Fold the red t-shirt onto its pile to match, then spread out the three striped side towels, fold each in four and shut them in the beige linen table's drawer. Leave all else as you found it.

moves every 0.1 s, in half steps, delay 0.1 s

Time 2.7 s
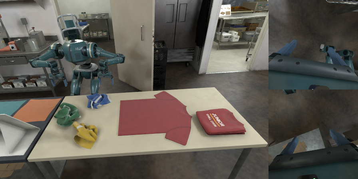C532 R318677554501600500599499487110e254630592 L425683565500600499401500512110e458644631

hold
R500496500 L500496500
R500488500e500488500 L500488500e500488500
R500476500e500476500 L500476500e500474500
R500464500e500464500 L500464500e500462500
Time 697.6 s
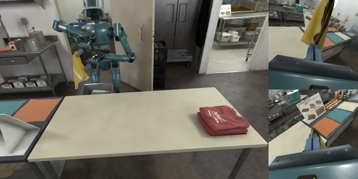C532 R381600535450544425417500556003e339550589 L388631541446521418417500555003e487634610

hold
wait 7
L498500500500500500510
L496500502500500500514
L496498504
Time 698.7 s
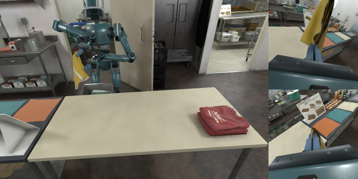C532 R381600535450544425417500556003e339550589 L387631541446521418417500555015e486634610

L495500506500500500513
L499500508
L503500510500500500506
L505500511
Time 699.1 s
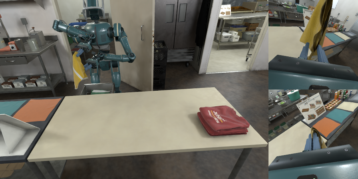C532 R381600535450544425417500556003e339550589 L387631543446521418417500555032e486635611

L503500508
hold
L500500500
hold
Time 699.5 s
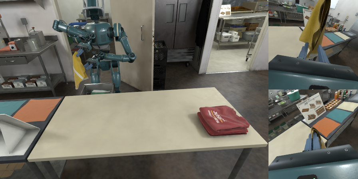C532 R381600535450544425417500556003e339550589 L387631544446521418417500555032e487635611

hold
hold
hold
hold
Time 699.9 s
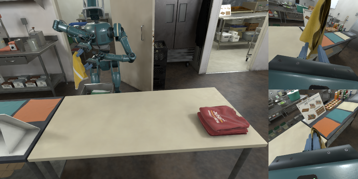C532 R381600535450544425417500556003e339550589 L387631544446521418417500555032e487635611

L500498500
hold
hold
hold
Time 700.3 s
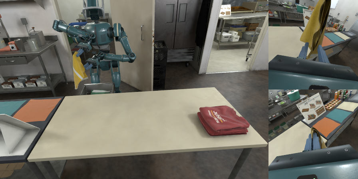C532 R381600535450544425417500556003e339550589 L387631544446521418417500555032e487635611

hold
hold
hold
hold
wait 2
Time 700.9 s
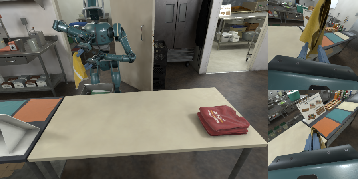C532 R381600535450544425417500556003e339550589 L387631544446521418417500555032e487635611

hold
hold
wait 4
L500502498500500500495
L500504496
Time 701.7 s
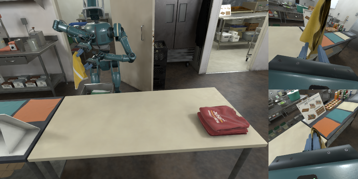C532 R381600535450544425417500556003e339550589 L387631544446521418417500555027e487635611

L498504496500500500493
L498504498
L500502500500500500496
hold
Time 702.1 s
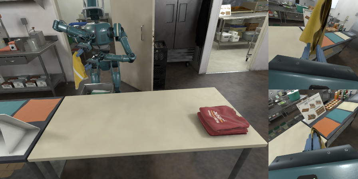C532 R381600535450544425417500556003e339550589 L387632543446521418417500555016e487635611

L500500500500500500493
hold
L500500500500500500497
hold
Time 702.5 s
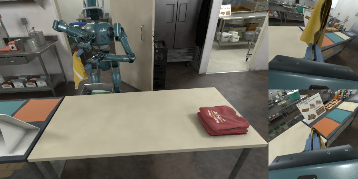C532 R381600535450544425417500556003e339550589 L387632543446521418417500555003e487635611

L500500500500500500505
hold
L500500500500500500497
hold
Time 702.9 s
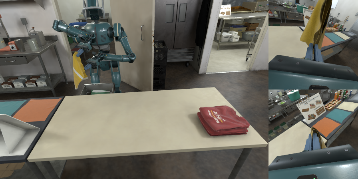C532 R381600535450544425417500556003e339550589 L387632543446521418417500555003e487635611

hold
hold
hold
hold
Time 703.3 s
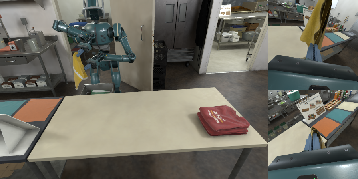C532 R381600535450544425417500556003e339550589 L387632543446521418417500555003e487635611

hold
hold
hold
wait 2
R500500498503502494500 L506500501505502494500e511480487
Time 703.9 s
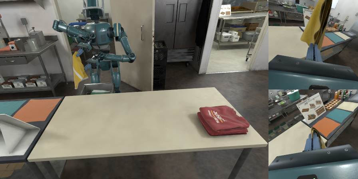C532 R381600535450544425417500556003e339550589 L387632543446521418417500555003e487635611

R498502496507502489500 L514498504507504489500
R497506494510504481500 L522496504510506481500
R497508494513508475500 L525496507513508475500
R497510494515508473500 L529494507515508473500
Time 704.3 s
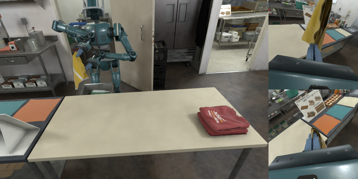C532 R381601534454555431420507559003e335552588 L391631544446533422419507559003e492627606

R497512494517508474500 L529494507515508475500
R497514494517508474500 L529496507513508475500
R499514494515508473500 L530494505513508473500
R498516496515506472500 L528494505515508473500
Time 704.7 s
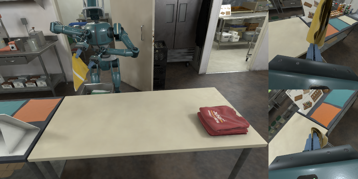C532 R380604533463571441425515565003e330555588 L398630546450550430425515564003e497615602

R498518496515508472500 L526492505515508473500
R498520496515508473500 L526492503515508473500e506446481
R500520496515506473500 L526492503515508473500e500444480
R500522498515506473500 L526490503515508473500e500454484
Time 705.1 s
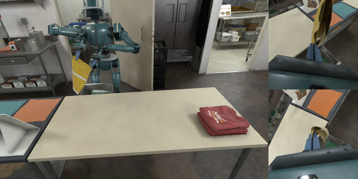C532 R380607532474583450432521570003e324560588 L403628547456565438431521570003e498604598

R500524498515508473500 L524492503515510475500e497462488
R500526500517512476500 L522496498515512477500
R502526502517516478500 L523500496516516480500
R502528504516520480500 L523500494516520482500
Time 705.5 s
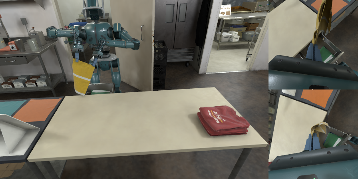C532 R380613532488592464444524579003e320565587 L408627547465580451443524579003e498597596

R503528506516520482500 L521500492516522482500
R503530508516520482500 L519502492516520482500
R501534508516520482500e492518499 L517502490514520483500
R503536508516520482500 L517506490514522483500
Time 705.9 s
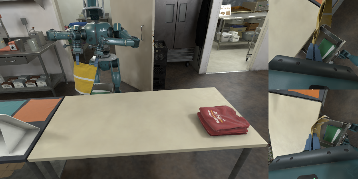C532 R381619533496597475458521588003e319570587 L412627545469588464457521588003e497593594

R505540509516520482500 L517510490516522484500
R505542509516522480500 L515514488516520484500
R505544509516520480500 L516516486516520482500
R507544511516520482500 L513516487516520482500
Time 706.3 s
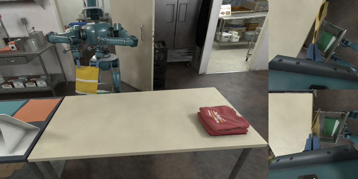C532 R382628535507599487475514596003e317576587 L416629543475595479474514596003e492590591

R509544509514520481500 L513516487514520483500
R511546509514520479500 L514520485514520483500
R511546511516518482500 L512520485514518483500
R509538511514516485500 L508516487512514485500
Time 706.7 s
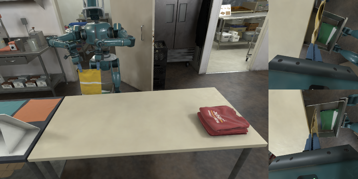C532 R384638538519598496490506599003e315584587 L419633540485599493490505599003e484589588

R505526507509512489500 L505512491509512489500
R504514504 L503508494
R502504500502502498500
hold
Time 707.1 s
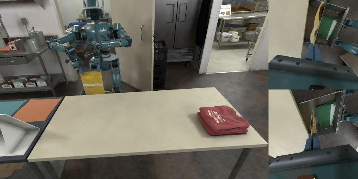C532 R385643539526597500498500600003e314587588 L420636538492600500497500600003e480589587

hold
hold
hold
hold
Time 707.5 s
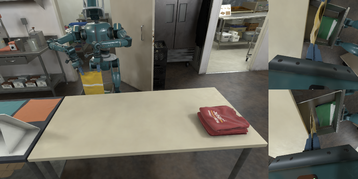C532 R385642539526597501498500600003e314587588 L420636538491600499497500600003e480589587

hold
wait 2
R502506504 L504506504
R505514509 L507514511502500500500
R507522513e498504502 L508524517
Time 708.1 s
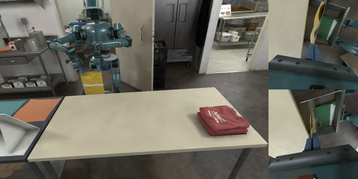C532 R386644540526597501498500600003e314588588 L420638539491600500497500600003e481590587

R508524519e491504505 L510528521
R507524527e487508507 L509526529
R505524531e487510507 L506524533
R504520533 L502520534
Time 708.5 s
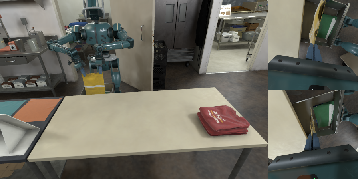C532 R387649545526597501498500600003e312589589 L422643545491600500497500600003e486593589

R502520536 L502520536
R500518538 L500518536
R500516538 L500514536e517502508
R498516538 L500514538
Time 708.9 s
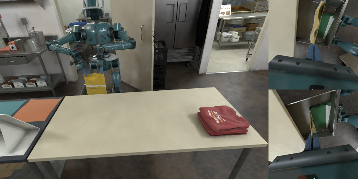C532 R387653554526597500498500600003e309591590 L422647554491600500497500600003e490595591

R498516538 L500514538
R500516538 L500516538
R500516536 L500518538
R500518536 L500518536
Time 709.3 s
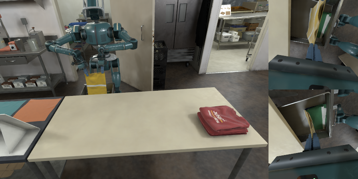C532 R387657562526597500498500600003e306593592 L422650562491600500497500600003e494597594

R498518536 L498518534
R499516530 L499516528
R500512520 L500512520
R499506510 L501506510500502500500
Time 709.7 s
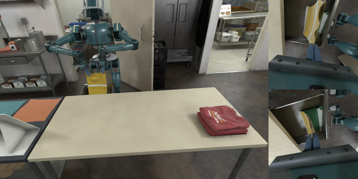C532 R387660567526597501498500600003e304595594 L422653567491600500497500600003e496599595

L500502504
hold
hold
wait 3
R501492494 L500492496
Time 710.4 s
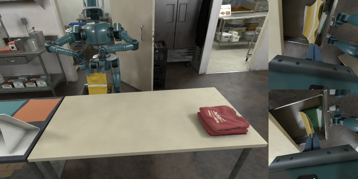C532 R387660567526597501498500600003e303595594 L422654567491600500498500600003e496599595

R501486490e498486498 L501484490
R502478482500500498500 L500478482
R501472476 L501474476
R501470472 L501472472
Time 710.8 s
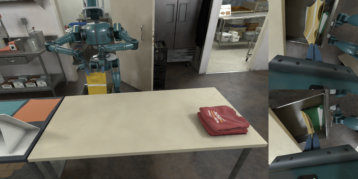C532 R387656564526596501498500600003e304592593 L422649564491600500498500600003e495597594

R501474470 L502474468
R502478468 L502476466
R502480466 L500480468
R501484472 L501486472
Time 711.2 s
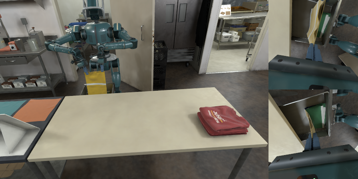C532 R387650557526596501498500600003e306590592 L422644557491600500498499600003e492595592

R500490480 L500490480
R499494490 L499494490
R498498496 L500498496
hold
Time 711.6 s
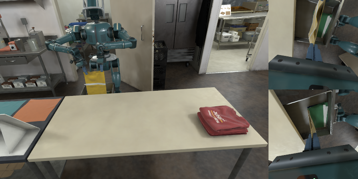C532 R387649554526596501498500600003e307590591 L422643554491600500498500600003e491594592

hold
L500500500
hold
hold
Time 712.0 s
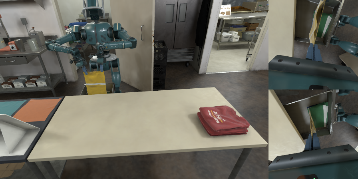C532 R387649554526596501498500600003e307590591 L422643554491600500498500600003e491594592

hold
hold
hold
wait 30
R501498492 L501496492500498500500
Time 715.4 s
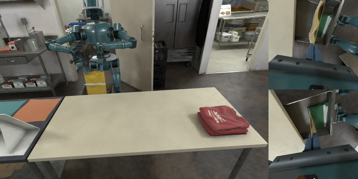C532 R387649554526596501498500600003e307590591 L422643554491600500498500600003e491594592

R502494482 L500494482
R501492472 L501492472
R500492464498500502500 L502494464
R500496460 L500496460498500500500
